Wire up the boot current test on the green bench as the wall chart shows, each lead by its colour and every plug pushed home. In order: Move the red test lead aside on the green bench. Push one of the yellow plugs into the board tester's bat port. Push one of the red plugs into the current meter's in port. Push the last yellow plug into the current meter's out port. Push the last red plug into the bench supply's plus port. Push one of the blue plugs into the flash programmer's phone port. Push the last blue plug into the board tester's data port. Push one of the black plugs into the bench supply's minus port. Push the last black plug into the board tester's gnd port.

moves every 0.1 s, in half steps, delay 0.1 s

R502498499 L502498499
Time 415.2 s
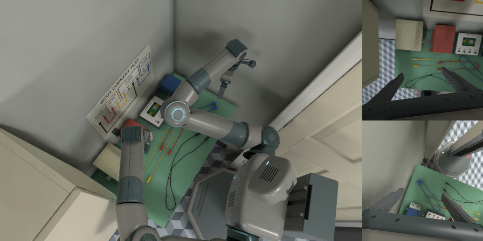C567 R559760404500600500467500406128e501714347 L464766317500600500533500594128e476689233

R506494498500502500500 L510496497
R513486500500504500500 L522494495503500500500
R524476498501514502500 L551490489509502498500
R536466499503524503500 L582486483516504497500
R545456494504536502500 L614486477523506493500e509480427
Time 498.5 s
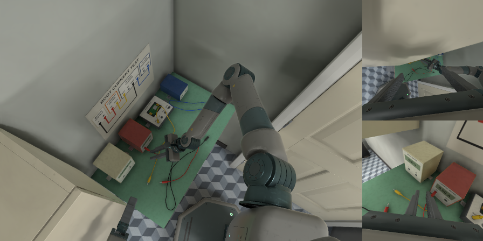C567 R470807328430571492487499599022e563705379 L462711255508576564538438569128e444625135

R503504464500448500500
R502508466500448500500
R501510470500448500500
R502514470499448497500
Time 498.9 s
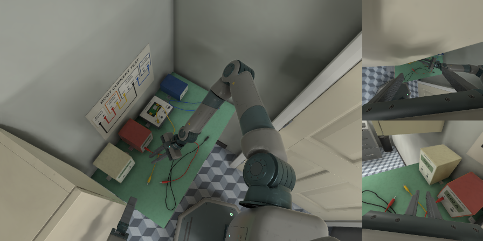C567 R471808322437571469455499589022e561701381 L462711255508576564538438569128e444625135

R502516472499448497500
R502516472501448498500
R501516474500448500500
R502518477500448500500
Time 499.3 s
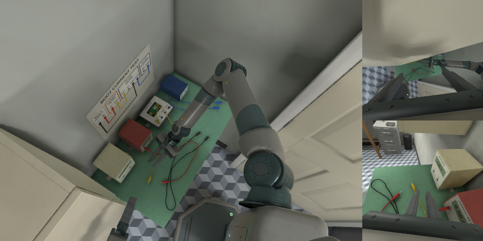C567 R471811318448572454434500575022e554699381 L461711255508576564538438569128e444625135

R504518477501448498500
R505518480501450498500
R505518480501454498500
R504518482501458498500
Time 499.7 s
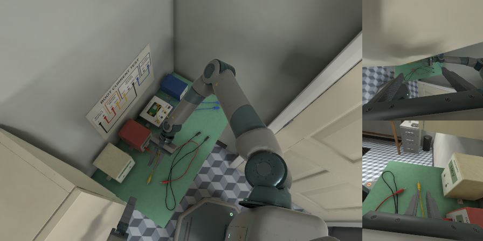C567 R471815314465572440413500550022e540698379 L461711255508576564538438569128e444625135

R503516484500468500500
R501512487500478500500
R501508492
hold
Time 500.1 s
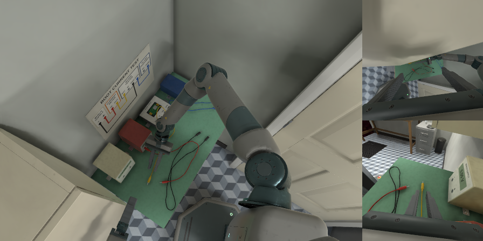C567 R471817312475572435407500536022e535700376 L461711255508576564538438569128e444625135

hold
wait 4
R499498493
R498500486
R492506470502500501500
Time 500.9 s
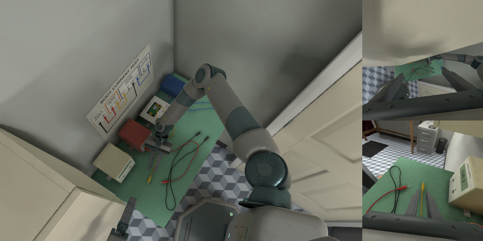C567 R471818312475572435407500536022e534701376 L462711255508576564538438569128e444625135

R487514457
R482526448
R481534445
R485534456
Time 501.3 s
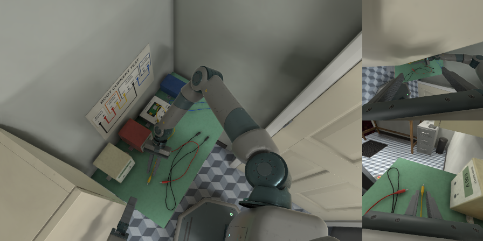C567 R469820307475572435407500536022e531703374 L462711255508576564538438569128e444625135

R492528470
R497518483
R500510491
R500504496
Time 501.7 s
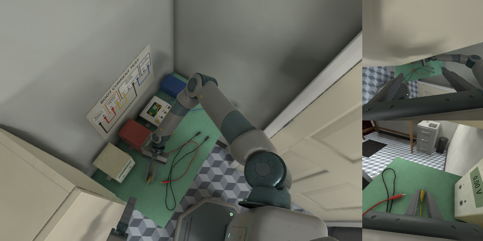C567 R467825301475572435407500536022e527709370 L461711255508576564538438569128e444625135

hold
hold
R501498498500498500478
hold
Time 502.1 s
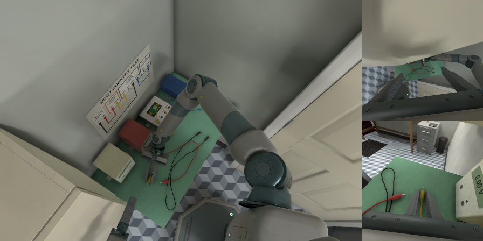C567 R467826300475572435407500536022e527709370 L462711255508576564538438569128e444625135

hold
hold
hold
R501492498
R503484499502502501500
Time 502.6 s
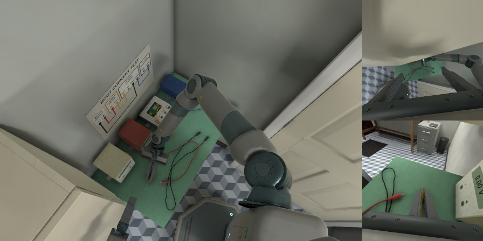C567 R467826301476572435406500535011e527709370 L462711255508576564538438569128e444625135

R505466504502506501500
R507452508500514500500
R508448517500526500500
R509452519500538500500
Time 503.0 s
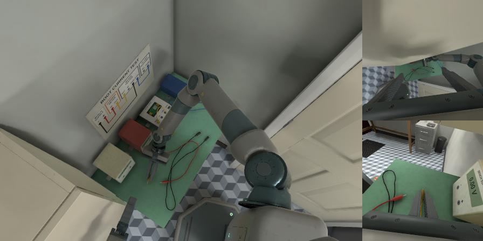C567 R467820302471572437409499541011e530703374 L461711255508576564538438569128e444625135

R510458526500548500500
R513464530499552502500
R513468534499552502500
R516474538499552502500
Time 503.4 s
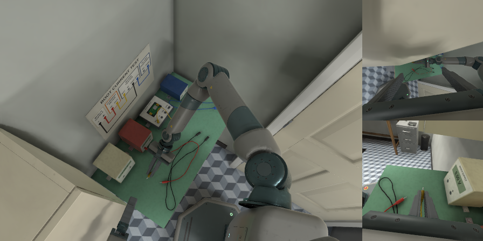C567 R468814306457572446421499562011e537700377 L462711255508576564538438569128e444625135

R515476540499552502500
R519480541499550502500
R518482543499550502500
R519486546500552500500
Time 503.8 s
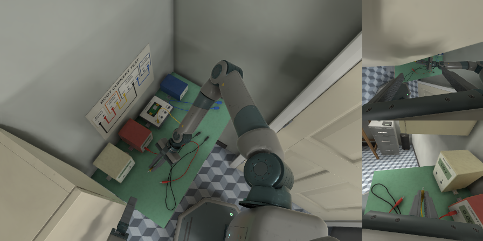C567 R471811313443572461443499582011e551701380 L462711255508576564538438569128e444625135

R518490548500552500500
R518492548500552500500
R520496548502552501500
R520498548501552503500
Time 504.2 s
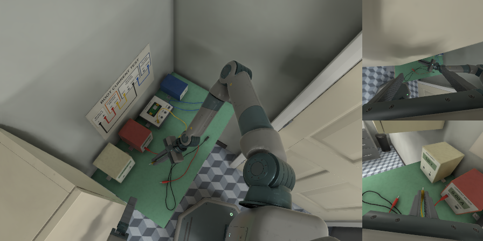C567 R474809322433572481473500596011e561702380 L462711255508576564538438569128e444625135

R520502548501552503500
R517504549499552502500
R515506549500552500500
R514510550500552500500
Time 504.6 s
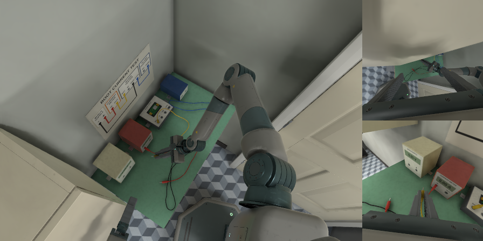C567 R477810331430572502502500600011e564706379 L462711255508576564538438569128e444625135

R512514551502552501500
R512516551502552501500
R506518549502552501500
R501520547500550500500
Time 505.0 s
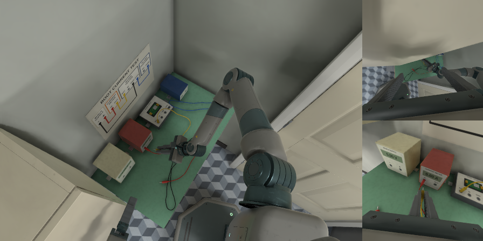C567 R478813339434571522531500595011e563711377 L462711255508576564538438569128e444625135

R491522544500546500500
R480522544500538500500
R478516534500524500500
R479508523
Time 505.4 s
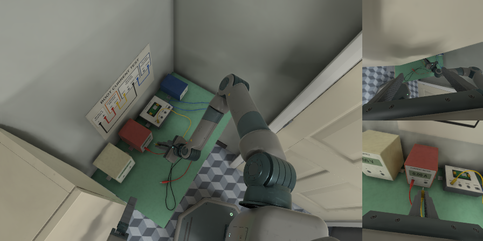C567 R476817347440572536552500585011e559717374 L461711255508576564538438569128e444625135

R487502509500504500500
hold
hold
hold
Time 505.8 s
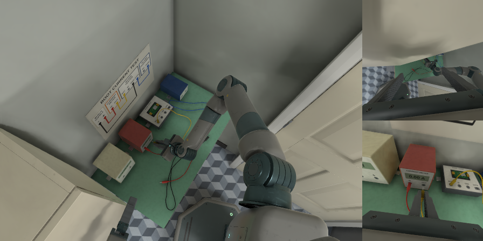C567 R474818348441572537554500584011e558717374 L462711255508576564538438569128e444625135

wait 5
R500498500501502498500
R497500503
R491500505
R489498506
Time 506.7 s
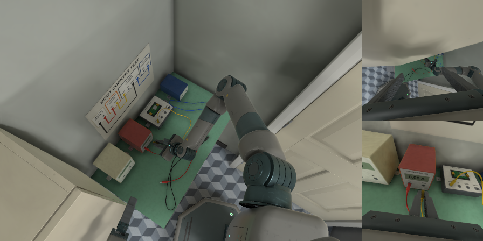C567 R474818349442572538554500584011e558718373 L462711255508576564538438569128e444625135

R489498506
R489498506
R485498509
R480496511
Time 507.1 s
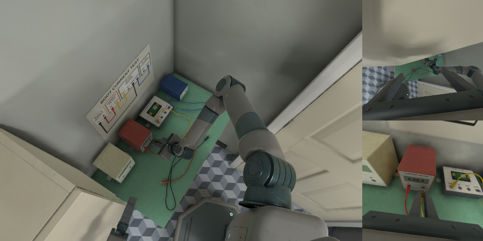C567 R472818350442572538554499584011e557718373 L461711255508576564538438569128e444625135

R476496513
R474496514
R473496516
R472496518
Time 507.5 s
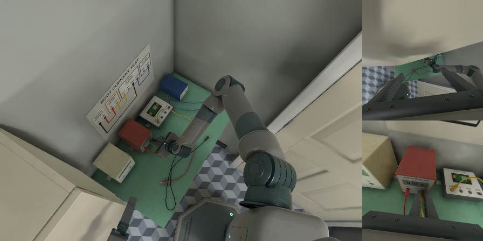C567 R469818352443573538554499584011e555717373 L462711255508576564538438569128e444625135

R469496519
R472496518
R481496513
R490496508
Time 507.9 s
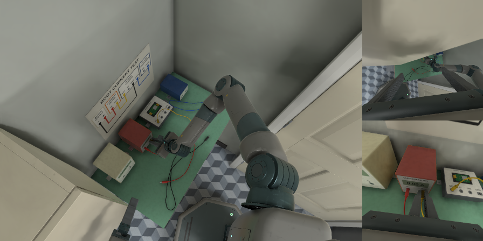C567 R469818352444574537554499584011e555717374 L462710254508576564538438569128e444625135

R499496502
R506496496
hold
R504496495
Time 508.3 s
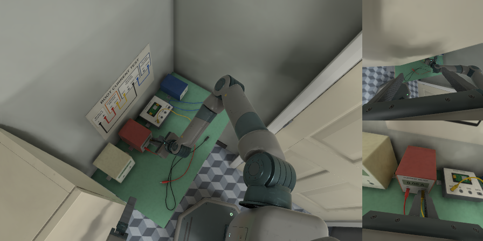C567 R469818352443573538554499584011e556717373 L461711255508576564538438569128e444625135

hold
hold
hold
hold
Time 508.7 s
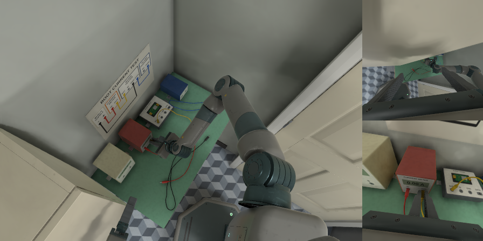C567 R469818352442572538554500584011e556717373 L461711255508576564538438569128e444625135

R502496496
R501496498500500500512
R500496500
hold
hold
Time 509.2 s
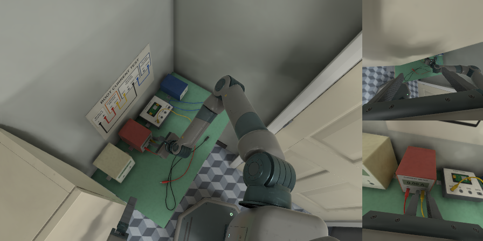C567 R469818352442572538554500584023e556717373 L462711255508576564538438569128e444625135

R501498498
R504494495
R508488493
R519472487
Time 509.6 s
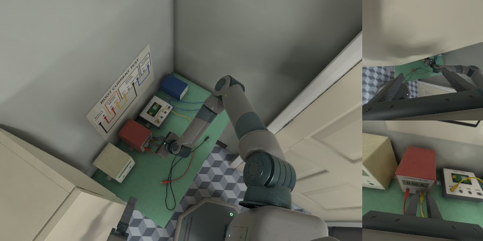C567 R469818352442572538554500584023e556717373 L461711255508576564538438569128e444625135

R530456478502498501500
R544432461502488501500
R558416440500476500500
R569412419500464500500
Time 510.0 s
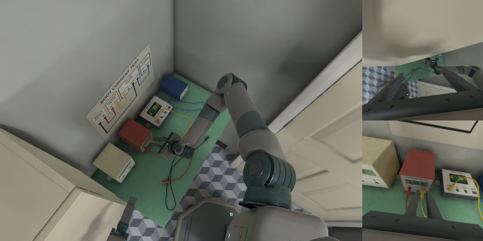C567 R473812349441572537553499585023e559714375 L461711255508576564538438569128e444625135

R575420402500458500500
R580442387500456500500
R580464376499454502500
R576492370499454502500
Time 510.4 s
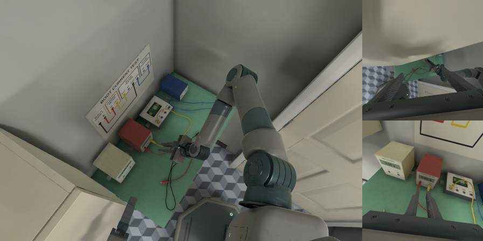C567 R486798332434572522531499595023e569705379 L462711255508576564538438569128e444625135

R571518367499454502500
R560548371500454500500e496552479
R549572382500456500500e486562472
R532588405500460500500
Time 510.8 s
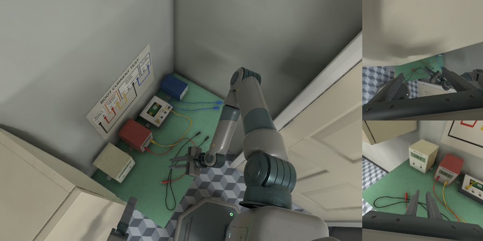C567 R497802311431572504505499600023e570713376 L462711255508576564538438569128e444625135

R516588430500468500500
R503570460500478500500
R496546479
R497524492
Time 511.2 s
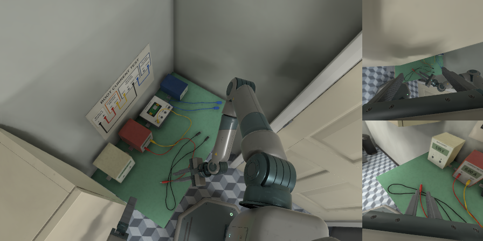C567 R500814300430572493489499599023e568719373 L461711255508576564538438569128e444625135

R500510496
hold
hold
hold
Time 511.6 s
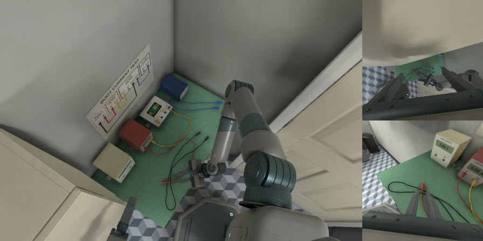C567 R499818300431572491487499599023e567721372 L462711255508576564538438569128e444625135

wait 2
R496498498
R488500497
R471506496
R456514495498500499500
R445524495
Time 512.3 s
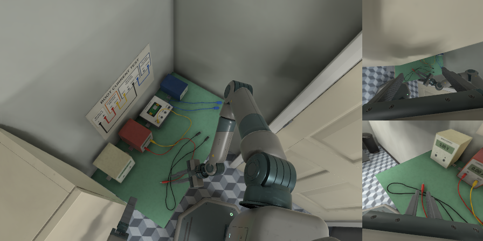C567 R497819299431572491487499599023e566722371 L462711255508576564538438569128e444625135

R444534492
R457534494
R471528496
R486518498
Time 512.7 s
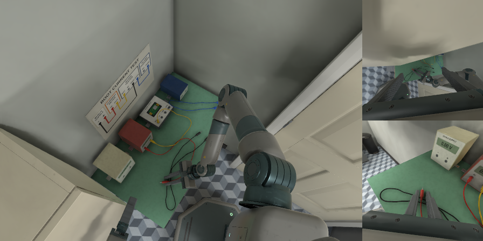C567 R488824299431572491487500599023e561725369 L461711255508576564538438569128e444625135

R493510497
hold
hold
hold
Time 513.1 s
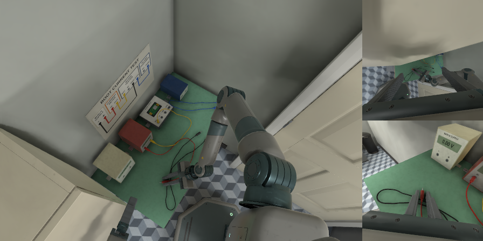C567 R486826299431572491487500599023e559727368 L462711255508576564538438569128e444625135

R501498498500500500477
hold
hold
hold
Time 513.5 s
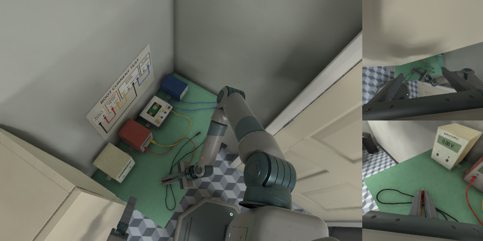C567 R486826298431572491487500599011e559727368 L461711255508576564538438569128e444625135

hold
R503494499
R501486498
R496466498500504500500
R488446501500510500500
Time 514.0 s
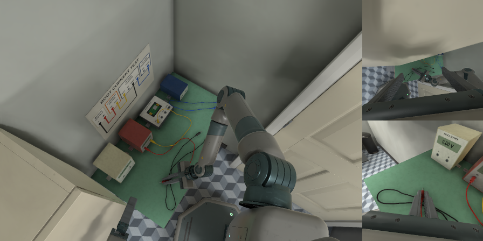C567 R486825299431572491487500599011e559727368 L462711255508576564538438569128e444625135

R470432504500524500500
R452426509500536500500e464506492
R432438513500546500500e448524479
R418456516502550501500e434538466
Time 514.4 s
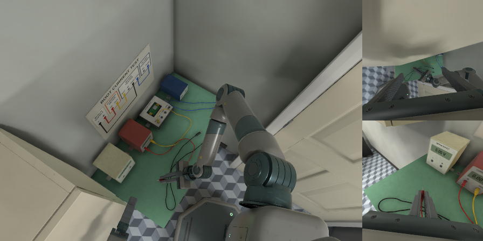C567 R482816299431572498497501600011e557725369 L462711255508576564538438569128e444625135

R409480520502552501500
R407498521502552501500
R411516528500552500500
R415528532500550500500
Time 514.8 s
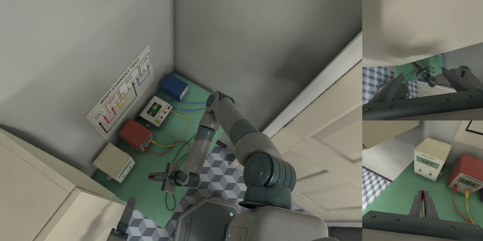C567 R468811303433572518526500597011e547732362 L461711255508576564538438569128e444625135

R423532535500544500500
R432532535500534500500
R450522528500522500500
R469512519
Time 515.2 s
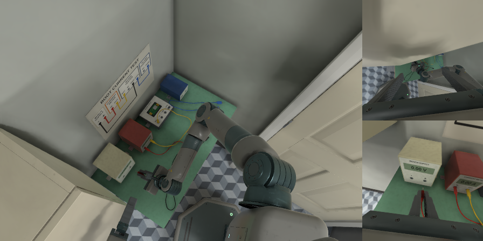C567 R453817309441572535551500586011e536740352 L461711255508576564538438569128e444625135

R485502509
hold
R500498500
hold
